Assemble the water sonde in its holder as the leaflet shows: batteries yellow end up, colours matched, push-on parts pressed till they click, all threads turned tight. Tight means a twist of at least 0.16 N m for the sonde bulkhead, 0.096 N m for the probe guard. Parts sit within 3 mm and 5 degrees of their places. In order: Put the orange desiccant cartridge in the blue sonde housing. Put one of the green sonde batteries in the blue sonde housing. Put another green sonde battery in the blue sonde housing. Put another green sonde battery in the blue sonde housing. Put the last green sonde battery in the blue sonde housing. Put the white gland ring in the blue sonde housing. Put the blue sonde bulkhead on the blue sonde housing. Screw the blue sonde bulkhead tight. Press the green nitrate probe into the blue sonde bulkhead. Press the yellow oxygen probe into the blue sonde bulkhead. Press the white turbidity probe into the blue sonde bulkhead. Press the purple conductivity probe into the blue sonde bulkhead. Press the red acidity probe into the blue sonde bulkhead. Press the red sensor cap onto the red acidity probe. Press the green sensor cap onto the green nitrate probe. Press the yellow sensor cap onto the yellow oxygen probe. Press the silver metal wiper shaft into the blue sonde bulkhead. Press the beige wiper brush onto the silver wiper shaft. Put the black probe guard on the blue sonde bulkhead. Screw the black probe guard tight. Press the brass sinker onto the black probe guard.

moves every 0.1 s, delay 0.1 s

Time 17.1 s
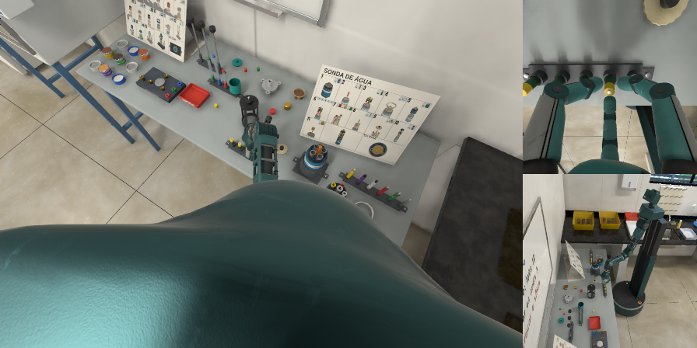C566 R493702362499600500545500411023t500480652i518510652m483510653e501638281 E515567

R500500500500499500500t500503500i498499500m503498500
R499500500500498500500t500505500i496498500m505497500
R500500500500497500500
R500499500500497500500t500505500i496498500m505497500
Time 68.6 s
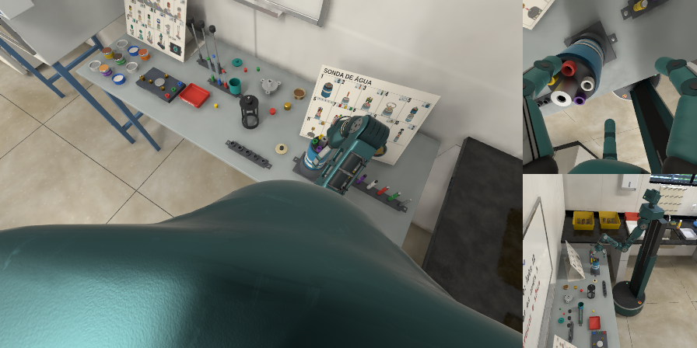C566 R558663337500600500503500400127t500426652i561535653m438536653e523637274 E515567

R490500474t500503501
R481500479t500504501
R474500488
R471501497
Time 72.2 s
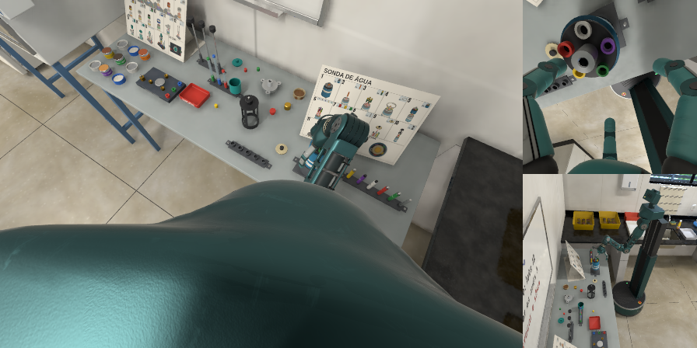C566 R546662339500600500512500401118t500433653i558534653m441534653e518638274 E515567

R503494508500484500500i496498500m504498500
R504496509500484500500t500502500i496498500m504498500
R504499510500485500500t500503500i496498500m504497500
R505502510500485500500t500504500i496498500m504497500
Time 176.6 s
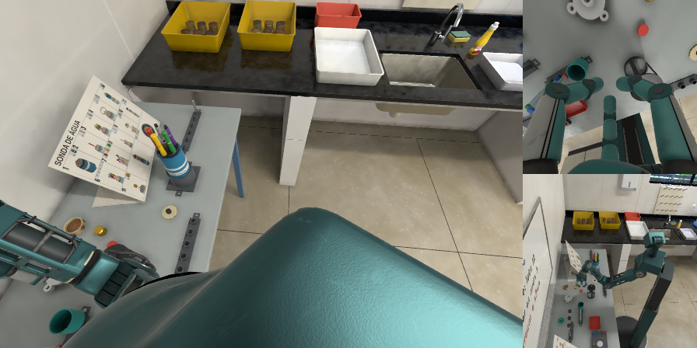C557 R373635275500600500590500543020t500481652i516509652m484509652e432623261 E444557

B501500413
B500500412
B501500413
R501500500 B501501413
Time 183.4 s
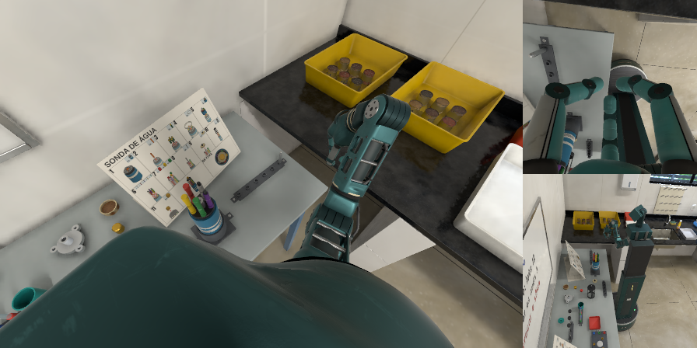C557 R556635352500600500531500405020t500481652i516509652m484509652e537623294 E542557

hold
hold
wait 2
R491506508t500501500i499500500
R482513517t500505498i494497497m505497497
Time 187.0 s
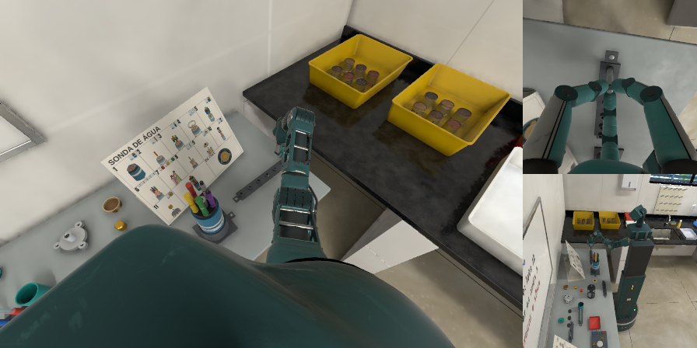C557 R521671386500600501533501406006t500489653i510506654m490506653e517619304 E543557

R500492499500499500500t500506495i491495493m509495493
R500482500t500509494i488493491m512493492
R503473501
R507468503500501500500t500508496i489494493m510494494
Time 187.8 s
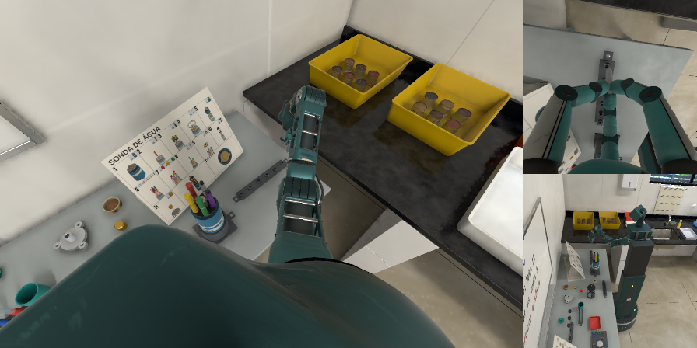C557 R526652389500600501532501405003t500490652i508505652m491505652e520613309 E543557

R526458511500505500500
R524459511500505500500
R521465509
R516473507500502500500
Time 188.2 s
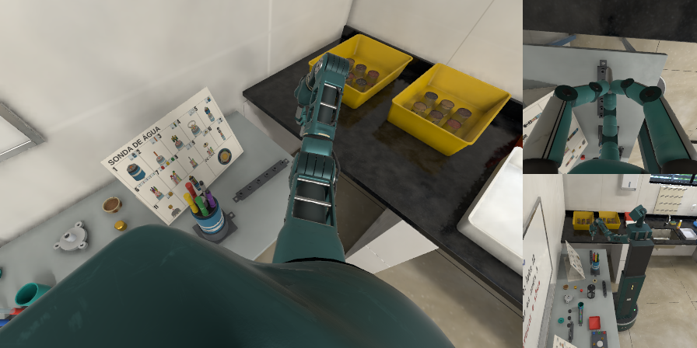C557 R537635394500600501526501403003t500490652i508505652m491505652e526599316 E543557

R509485504
R502495501500501499500
hold
hold
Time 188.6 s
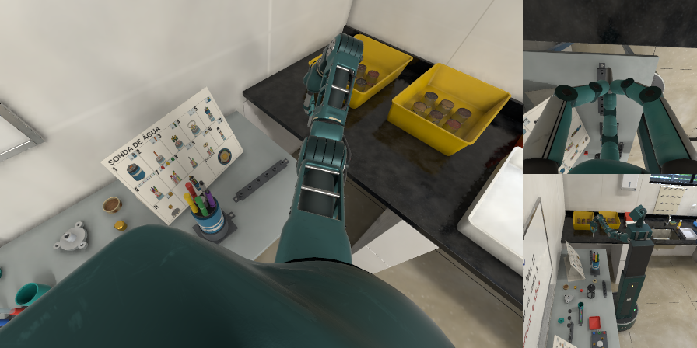C557 R542627396500600501524500403003t500490652i508505652m491505652e529593319 E543557

hold
hold
B498500502
B490500506
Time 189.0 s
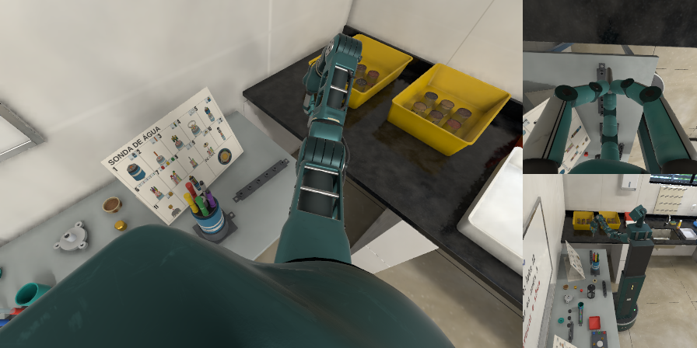C557 R542627395501600501524500403003t500490652i508505652m491505652e529593319 E543557

B480500513
B469499519
B459499526
R496497498 B450499530
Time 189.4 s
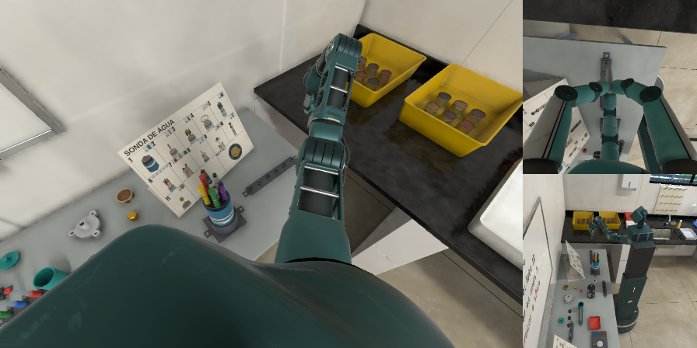C557 R541628395500600500524500403003t500490652i508505652m491505652e530593319 E543557

B444498534
R499499499 B438498540
B434498542
B431497543
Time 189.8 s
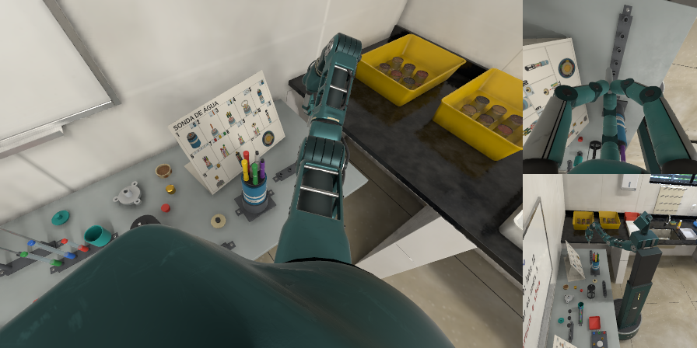C557 R541628396501600500524500403003t500490652i508505652m491505652e532593320 E543557

B431497544
B432497542
B435498539
R502500500500500501500 B440498537
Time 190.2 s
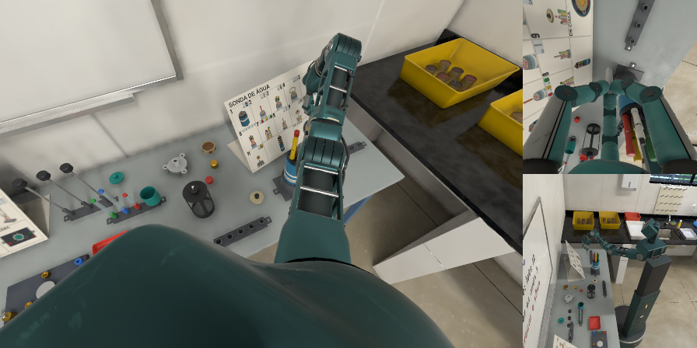C557 R541627396501600501524500403003t500490652i508505652m491505652e533593321 E543557

B447498534
B455498530
R502501501 B464499522
B474499515
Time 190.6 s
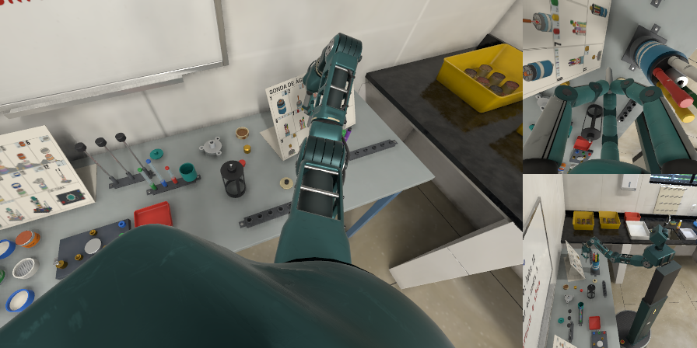C557 R542627396500600501524501403003t500490652i508505652m491505652e532593320 E543557

R504502501 B484500509
hold
hold
R502501502
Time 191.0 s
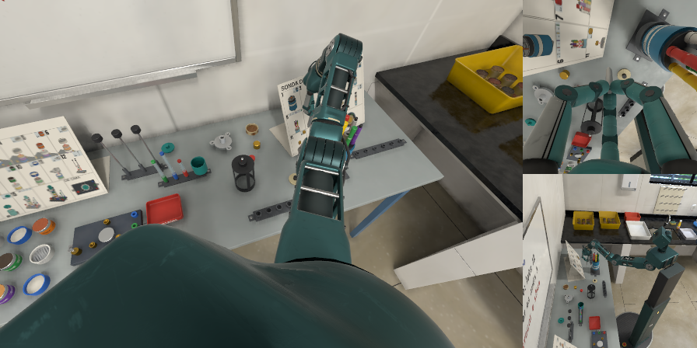C557 R542627396500600501524501403003t500490652i508505652m491505652e529593319 E543557

hold
hold
hold
hold
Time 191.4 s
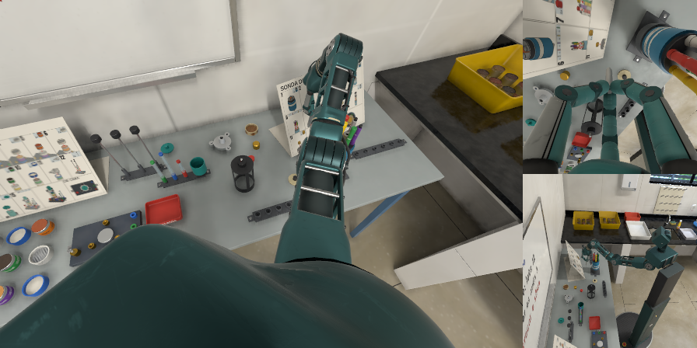C557 R542627396500600501524501403003t500490652i508505652m491505652e529593319 E543557

hold
R507491495500502500500
R513479489500505500500
R520468483500507500500
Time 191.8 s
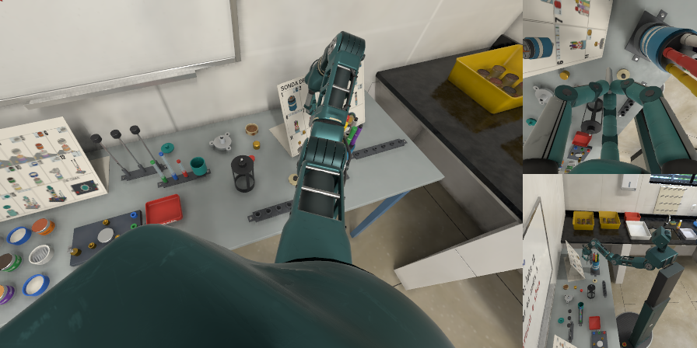C557 R543625394500600501522501402003t500490652i508505652m491505652e529593318 E543557

R524461479499508500500
R526458478499509500500
R527460478499510500500
R530466479499510500500
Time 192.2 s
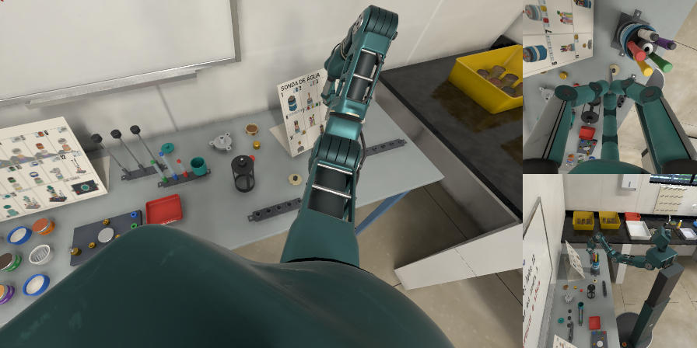C557 R553609386500600501509501400003t500490652i508505652m491505652e535590318 E543557

R533473479499510500500
R533487483500509500500
R528501487500507500500
R516505493499504500500
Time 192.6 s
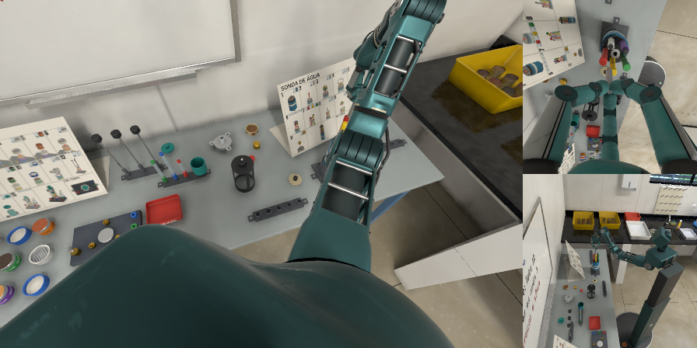C557 R567600378500600500496500400003t500490652i508505652m491505652e543586316 E543557

hold
hold
R499500501
R500500500
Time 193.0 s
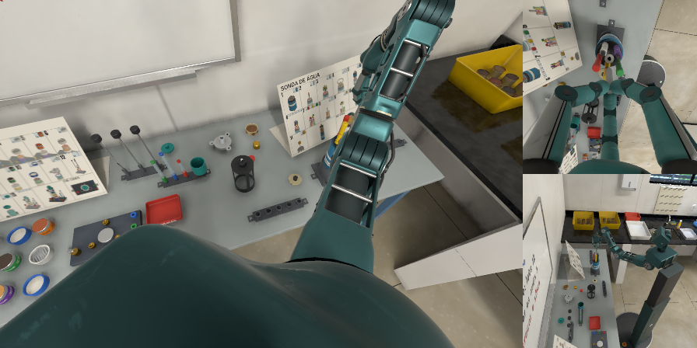C557 R569601377500600499493499400003t500490652i508505652m491505652e545586315 E543557

R501502499
R501510500
R501520501499500500500
R500525501
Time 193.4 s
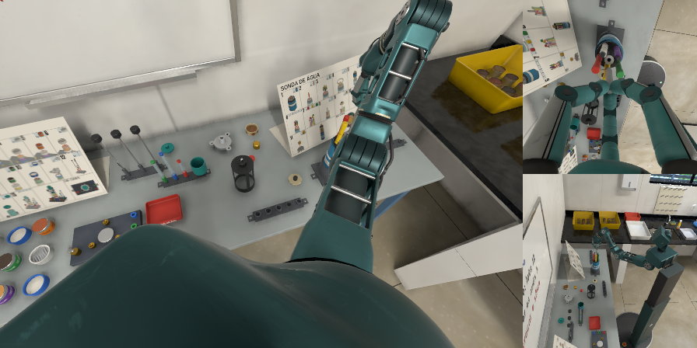C557 R569604377500600499493499400003t500490652i508505652m491505652e545587315 E543557

R500524501499500500500m510493494
R500519500m510493494
R500514500m510493494
R500512499m510493494
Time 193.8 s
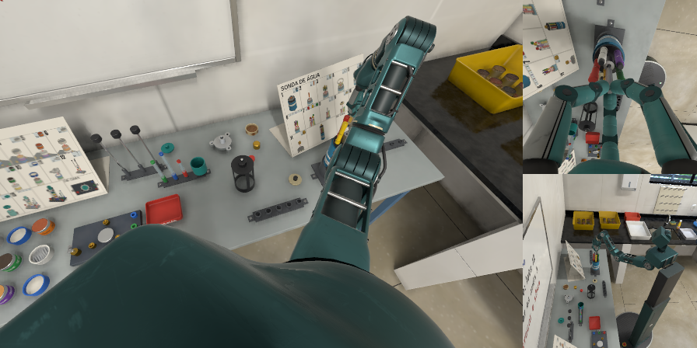C557 R570613377500600498493498400003t500490652i508505652m491505652e544593313 E543557

R500511500m510493494
R500511500m510493494
R500511500m510493494
Rm510493494
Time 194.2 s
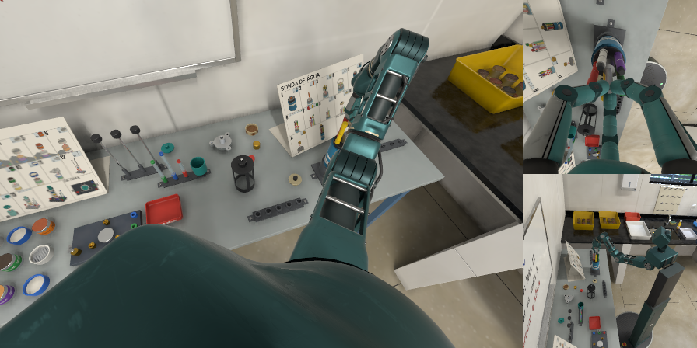C557 R569618377500600498493498400003t500490652i508505652m491505652e543596312 E543557

R500502500m509493494
Rm509493494
Rm509493494
R500503500m509493494
R500506500m509493495
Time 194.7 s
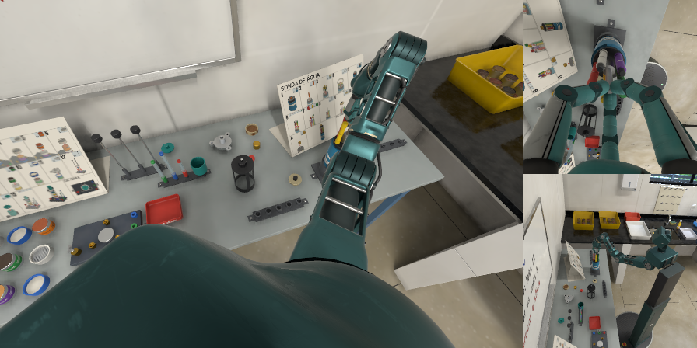C557 R570619377500600498493498400003t500490652i508505652m491505652e543597311 E543557

R500509500m509493495
R500510500m509493495
Rm509493495
R501506500m509493495
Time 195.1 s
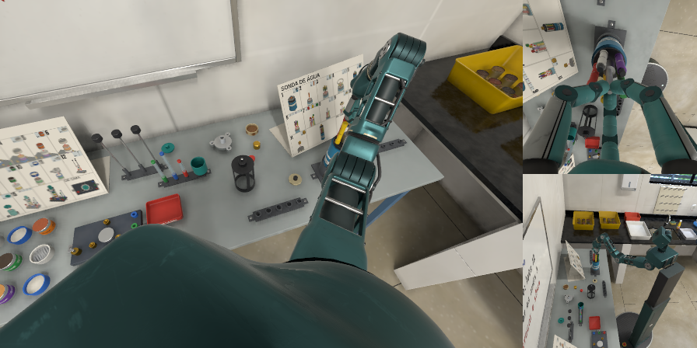C557 R570619378501600499493499400003t500490652i508505652m491505652e543597312 E543557

R501501500m509493495
R500500501m509493494
R500499501m509493494
Rm509493494
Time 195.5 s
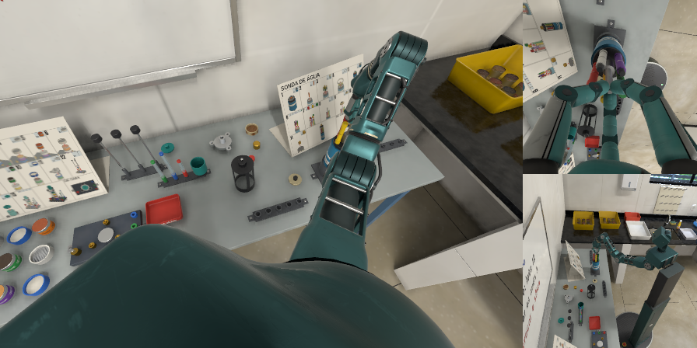C557 R570619377500600498493498400003t500490652i508505652m491505652e543597311 E543557

Rm509493494
Rm509493494
Rm509493494
Rm509493495
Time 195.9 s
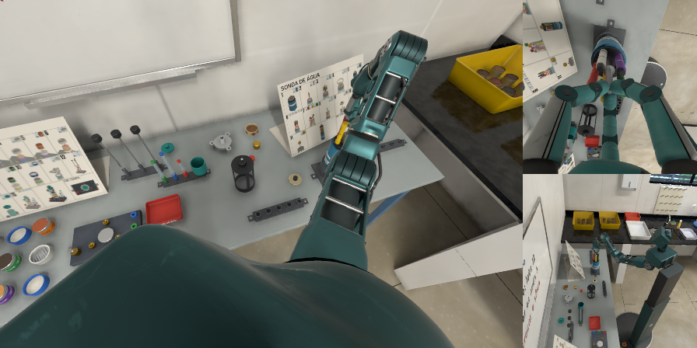C557 R570618377500600498493498400003t500490652i508505652m491505652e543596311 E543557

R500499500m509493495
R500498500m509493494
Rm509493494
Rm509493494
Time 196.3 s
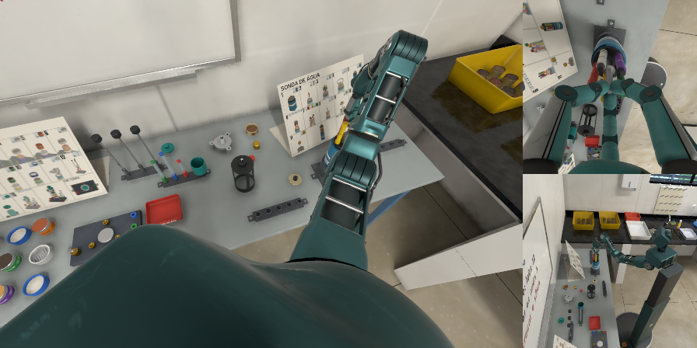C557 R570618377500600498493498400003t500490652i508505652m491505652e543596311 E543557

Rm509493494
Rm509493494
R500501499m509493494
R500508499m509493494
R500514500m509493494
R500515500m509493495
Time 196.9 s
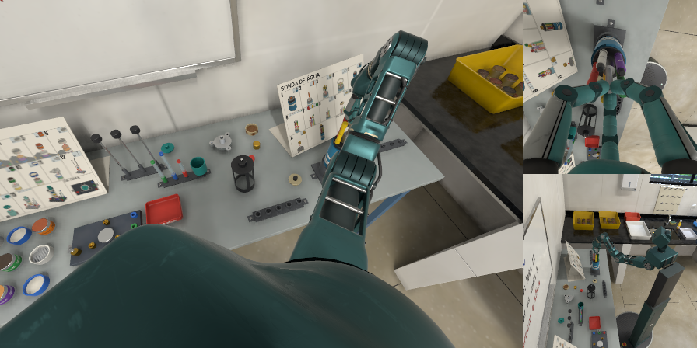C557 R570619377500600498493498400003t500490652i508505652m491505652e543597311 E543557

Rm509493495
R501507500m509493495
R501501501
R501499501
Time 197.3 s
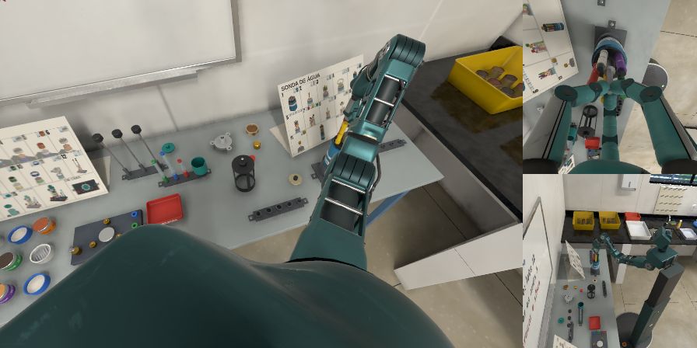C557 R570619378501600499493499400003t500490652i508505652m491505651e543597312 E543557

R500498500
R500498499
hold
hold
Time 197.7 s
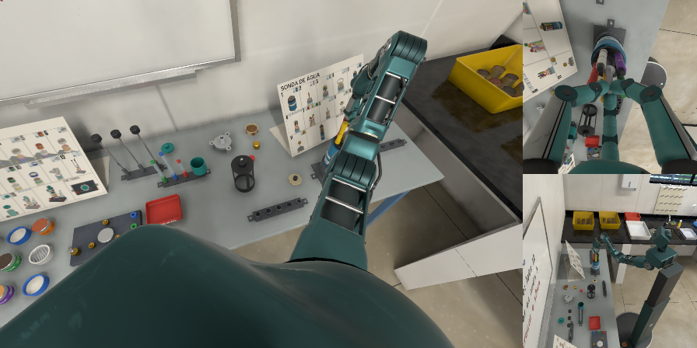C557 R569619377500600498493498400003t500490652i508505652m491505652e543596311 E543557

R501499500500499500500t500506497i492495495m508495495
R500499500500498500500t500502499i497498498m503498498
R500499500500497500500t500499500i501500500m499500500
R500497499500497500500t500499500i501501500m499501500
